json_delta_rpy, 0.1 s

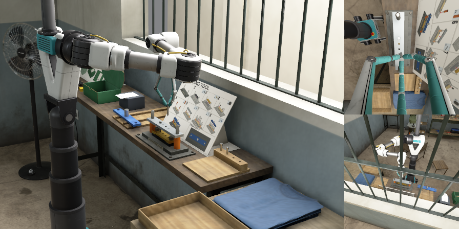R 458 -171 212, 0 0 -100, 78 -63 0, 8, tips 0 -11 199, 9 5 199, -8 5 199. Base. Camera -883 -1799 916, 60 72 -34, 77 -64 1

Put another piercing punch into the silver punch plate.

{"arm": {"position": {"x": -1.0, "y": 3.7, "z": -9.1}, "grip": 0.00}}
